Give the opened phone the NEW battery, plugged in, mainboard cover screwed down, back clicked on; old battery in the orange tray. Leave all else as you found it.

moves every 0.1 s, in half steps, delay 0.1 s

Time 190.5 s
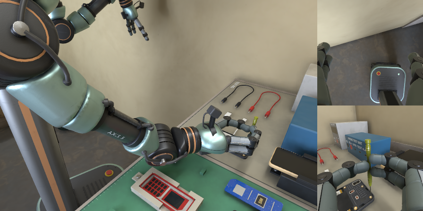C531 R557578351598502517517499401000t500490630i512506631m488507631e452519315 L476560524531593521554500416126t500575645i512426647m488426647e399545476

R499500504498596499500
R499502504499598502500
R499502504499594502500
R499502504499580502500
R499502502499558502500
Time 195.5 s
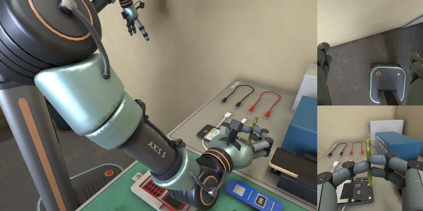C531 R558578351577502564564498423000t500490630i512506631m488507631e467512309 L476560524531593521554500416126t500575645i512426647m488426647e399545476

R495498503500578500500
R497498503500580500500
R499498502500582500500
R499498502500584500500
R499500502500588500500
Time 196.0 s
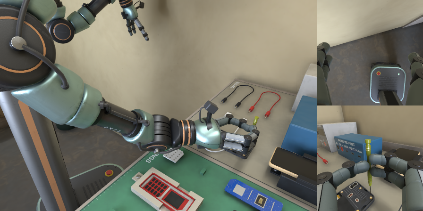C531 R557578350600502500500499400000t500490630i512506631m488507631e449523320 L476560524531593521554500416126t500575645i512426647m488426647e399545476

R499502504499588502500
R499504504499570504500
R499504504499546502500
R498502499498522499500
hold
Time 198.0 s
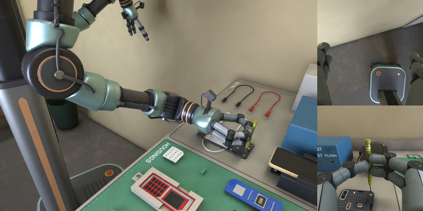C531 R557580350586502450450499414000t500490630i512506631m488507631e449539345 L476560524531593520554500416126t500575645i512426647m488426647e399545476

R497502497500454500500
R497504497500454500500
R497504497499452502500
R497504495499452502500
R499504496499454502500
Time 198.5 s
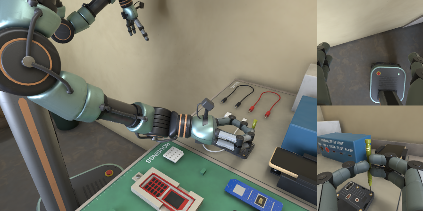C531 R557580350599503488488498401000t500490630i512506631m488507632e447529328 L476560524531593520554500416126t500575645i512426647m488426647e399545476

R499504496499454502500
R497504495499454502500
R497504497499454502500
R499502498500454500500
R499502496500454500500
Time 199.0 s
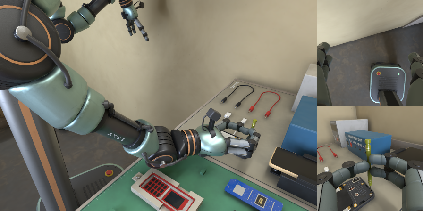C531 R557580351596503529529498404000t500490630i512506631m488507631e454519314 L476560524531593520554500416126t500575645i512426647m488426647e399545476

R499502496500454500500
R499502498499454502500
R501502498499454502500
R501502498499456502500
R501498498499470502500
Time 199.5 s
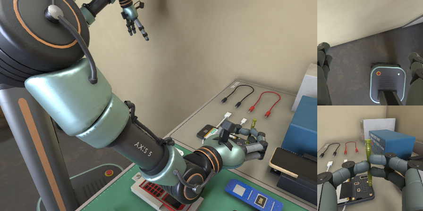C531 R557580351577502564564499423000t500490630i512506631m488507631e465514310 L476560524531593520554500416126t500575645i512426647m488426647e399545476

R498494499
R498490499
R498486501499504498500
R498488501499530498500
R495492503501556498500
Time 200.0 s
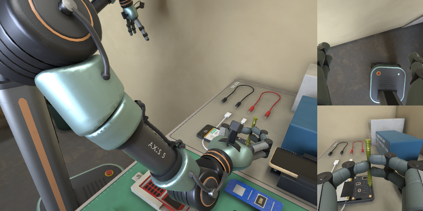C531 R558579351573503568568498427000t500490630i512506631m488507631e469513309 L476560524531593521554500416126t500575645i512426647m488426647e399545476

R493496504500570500500
R493496504500576500500
R495498503500578500500
R497498503500582500500
R499498502500588500500
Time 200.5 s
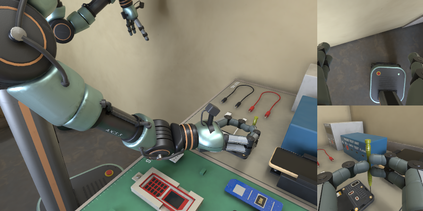C531 R557578350599502510510499401000t500490630i512506631m488507631e452518314 L476560524531593521554500416126t500575645i512426647m488426647e399545476

R499500502499594502500
R499502504499596502500
R501502504499596502500
R501502504499580502500
R499502504499560502500
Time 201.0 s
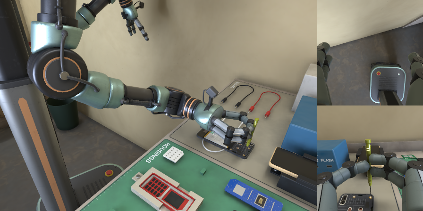C531 R557578350575503434434499425000t500490630i512506631m488507631e450540347 L476560524531593520554500416126t500575645i512426647m488426647e399545476

R498502499500532500500
R499498498500512500500
hold
hold
R498500499
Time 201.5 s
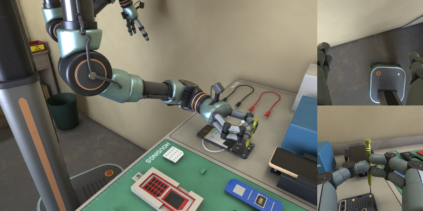C531 R556579349560503420420498440000t500490630i512506631m488507631e460544359 L476560524531593520554500416126t500575645i512426647m488426647e399545476

R500504500
R500504500
R499504498
R497504497
R496504499
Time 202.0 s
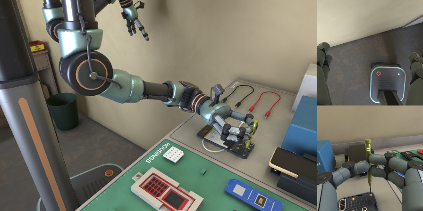C531 R557580349560503420420498440000t500490630i512506631m488507631e460544359 L476560524531593520554500416126t500575645i512426647m488426647e399545476

R498502499
hold
hold
R496502499502482501500
R496502499502464501500
R494502498500456500500
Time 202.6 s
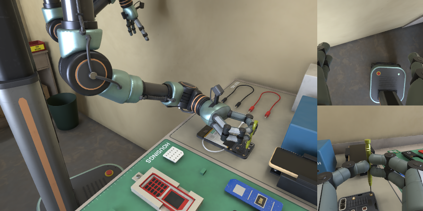C531 R557580350563503423423499437000t500490630i512506631m488507631e458543358 L476560524531593520554500416126t500575645i512426647m488426647e399545476

R495502496500454500500
R497502497500454500500
R499502498500454500500
R497502497500454500500
R497502497499452502500
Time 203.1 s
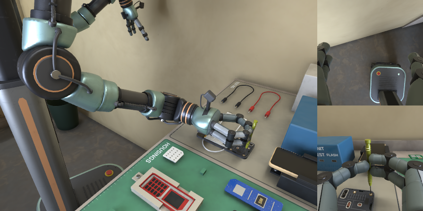C531 R557580350588503453453499412000t500490630i512506631m488507632e448537342 L476560524531593520554500416126t500575645i512426647m488426647e399545476

R497502497499454502500
R497504495499452502500t500517489i500483486m500481483
R499504496500452500500
R499504496500452500500
R497504497499454502500
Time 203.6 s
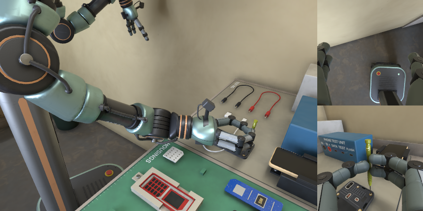C531 R557580350600503492492499400000t500490630i512506631m488507631e448526324 L476560524531593520554500416126t500575645i512426647m488426647e399545476

R497502497499454502500
R499504498499454502500
R499502496499454502500
R499502496499454502500
R499502498500454500500
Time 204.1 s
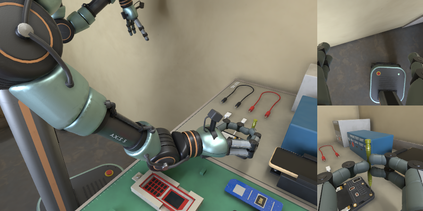C531 R557580351595503532532499405000t500490630i512506631m488507631e456517312 L476560524531593520554500416126t500575645i512426647m488426647e399545476

R499502498500452500500
R499502498499452502500
R499502498498454501500
R499502498498454499500
R501502498500452500500
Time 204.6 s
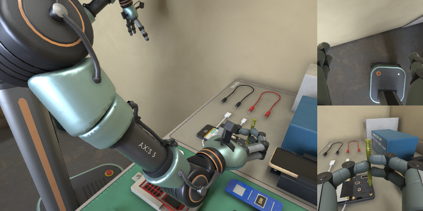C531 R557580351574503567567499426000t500490630i512506631m488507631e467514310 L476560524531593520554500416126t500575645i512426647m488426647e399545476

R501502498499456502500
R501498498497472503500
R500494500498488501500
R498490499
R498486501501504498500
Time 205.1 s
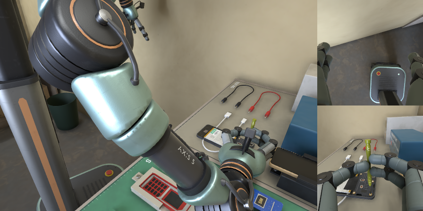C531 R557580352552504585585499448000t500490630i512507631m488507631e477517314 L476560524531593520554500416126t500575645i512426647m488426647e399545476

R496488501501530498500
R495492503501556498500
R491496502500572500500
R493496502499574502500
R493498502499576502500
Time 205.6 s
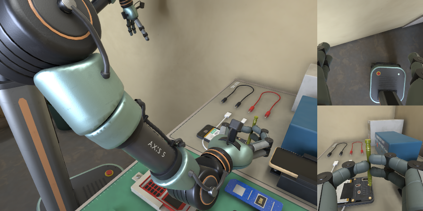C531 R558578351577502564564498423000t500490630i512506631m488507631e467512308 L476560524531593521554500416126t500575645i512426647m488426647e399545476

R495500503500576500500
R497500503500580500500
R498498501500582500500
R498498501500584500500
R499500502500590500500
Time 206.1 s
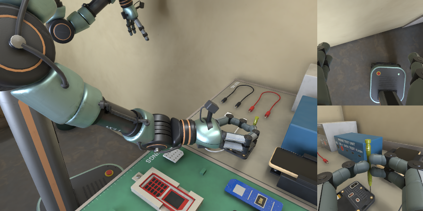C531 R557578350600503500501499400000t500490630i512506631m488507631e449523319 L476560524531593521554500416126t500575645i512426647m488426647e399545476

R501502504498586501500
R499504504499568504500
R498504501499546502500
R498500499500524500500
R498498499
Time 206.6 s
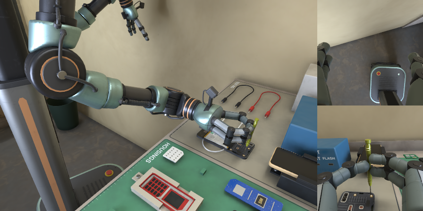C531 R557579350580504440440499420000t500490630i512506631m488507631e450540348 L476560524531593520554500416126t500575645i512426647m488426647e399545476

hold
R499498498500500500500
hold
hold
R509496513500490500500
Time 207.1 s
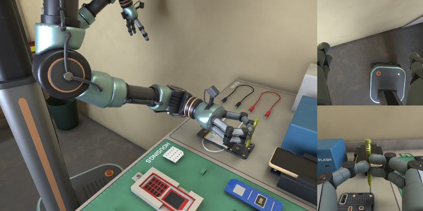C531 R557579350577504437437499423000t500490630i512506631m488507631e451541349 L476560524531593520554500416126t500575645i512426647m488426647e399545476

R520494526500480500500
R524494532500474500500
R523496529500476500500
R514500518500484500500
R505502505
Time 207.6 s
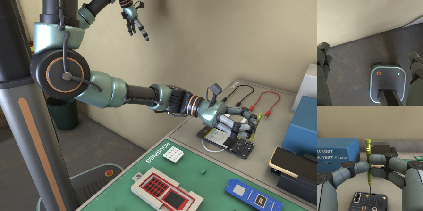C531 R562578356586504449449498414000t500490630i512506631m488507631e451540348 L476560524531593520554500416126t500575645i512426647m488426647e399545476

R499502498
hold
hold
hold
R498502499
R499504498
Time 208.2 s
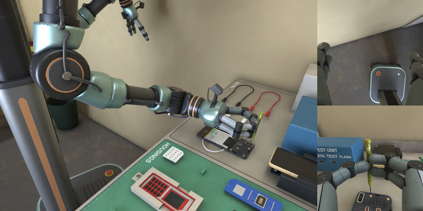C531 R563579356587504452452498412000t500490630i512506631m488507631e451540348 L476560524531593520554500416126t500575645i512426647m488426647e399545476

R499504498
R498504499
R498504499
R498506499
hold
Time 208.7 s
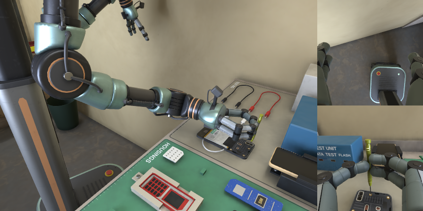C531 R563580356587504452452499412000t500490630i512506631m488507631e452540348 L476560524531593520554500416126t500575645i512426647m488426647e399545476

R498504499500500500500
hold
hold
R498500499
R498496499
hold
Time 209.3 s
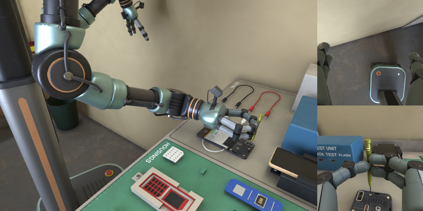C531 R563580356587504452452498412000t500490630i512506631m488507631e452540348 L476560524531593520554500416126t500575645i512426647m488426647e399545476

hold
R498502499
R498504499
R498504499
hold
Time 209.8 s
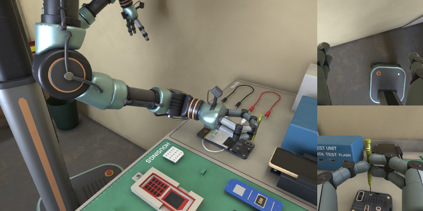C531 R563580356587503452452498412000t500490630i512506631m488507631e452540348 L476560524531593520554500416126t500575645i512426647m488426647e399545476

hold
R499504498500480500500
R497504497500462500500
R495504496500454500500
R495504495502454501500
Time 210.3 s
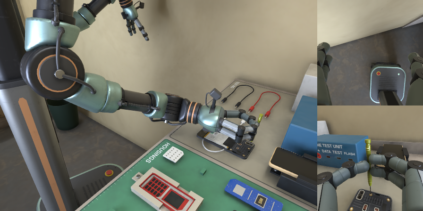C531 R563580357594503467467498406000t500490630i512506631m488507631e450538343 L476560524531593520554500416126t500575645i512426647m488426647e399545476

R497504495502452501500
R499504498500452500500
R499504498499452502500
R499504496499452502500
R499504496499452502500
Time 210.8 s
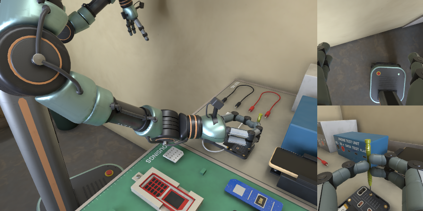C531 R563580357600503507507499400000t500490630i512506631m488507631e452528325 L476560524531593520554500416126t500575645i512426647m488426647e399545476

R499504496500452500500
R499504498500452500500
R499504498499452502500
R499504498499452502500
R499504496499452502500
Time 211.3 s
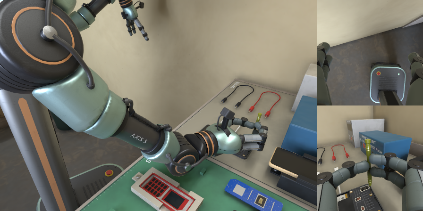C531 R563580358588503547547498412000t500490631i512506631m488507631e461519314 L476560524531593520554500416126t500575645i512426647m488426647e399545476

R499504498499452502500
R499504498499452502500
R501504498500452500500
R500502500499456502500t500518487i500484488m500482485
R500498500499472502500
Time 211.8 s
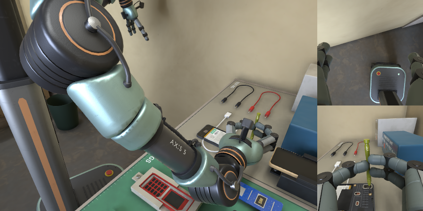C531 R563580358561502579579498439000t500490631i512505630m488506630e474519315 L476560524531593520554500416126t500575645i512426647m488426647e399545476

R498494499
R498490501
R498484501500504500500
R498486501501528498500
R496492501501554498500t500519486i500485490m500483487
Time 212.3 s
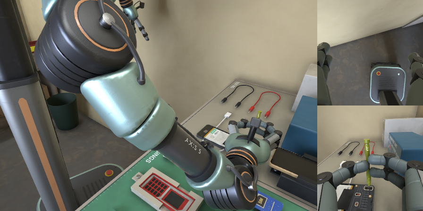C531 R563579358557503582582498443000t500490631i512505630m488506630e478518315 L476560524531593520554500416126t500575645i512426647m488426647e399545476

R491496502500566500500
R491498502499568502500
R493498502500570500500
R497498503500570500500
R497498503500572500500
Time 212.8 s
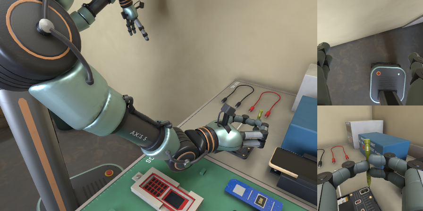C531 R563578357593503537537499407000t500490631i512505630m488506630e461517312 L476560524531593521554500416126t500575645i512426647m488426647e399545476

R498498501500576500500
R498500501500578500500
R499500502498580501500
R499500502498588501500t500519485m500484488
R499502504499582502500
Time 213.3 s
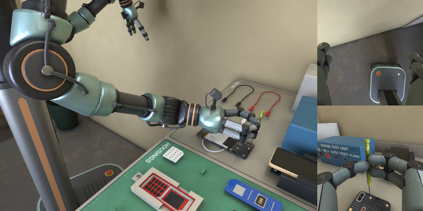C531 R563578356595503468468499405000t500490631i512505630m488506630e449534335 L476560524531593521554500416126t500575645i512426647m488426647e399545476

R498504506499560502500
R498502501500536500500
R499500498500516500500
hold
R497498497t500519484i500486491m500484489
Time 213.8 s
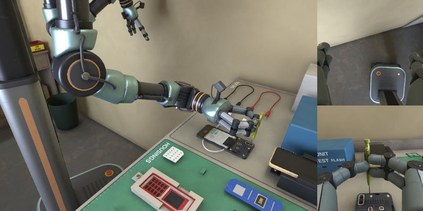C531 R563579356576504435435498424000t500490631i512505630m488506630e457543357 L476560524531593520554500416126t500575645i512426647m488426647e399545476

hold
hold
R499502498
R497504497499500502500
R497504497
